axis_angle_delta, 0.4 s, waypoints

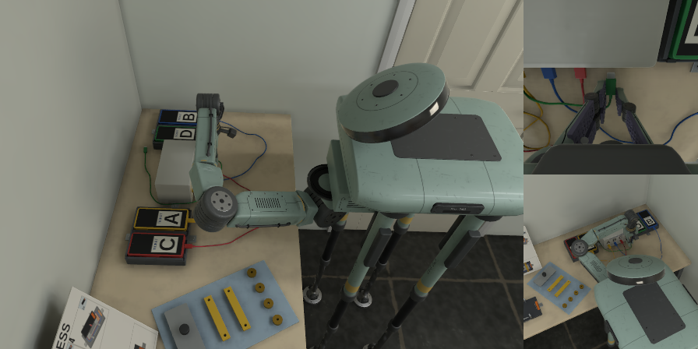R 585 -239 900, 0 -3 -100, 0 -100 3, 15. Base. Camera 469 761 1983, -4 -65 -76, -100 0 5

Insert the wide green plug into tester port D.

position: 1.5 -0.1 -0.1; gripper: 0.0
base: 0.0 0.0 0.0
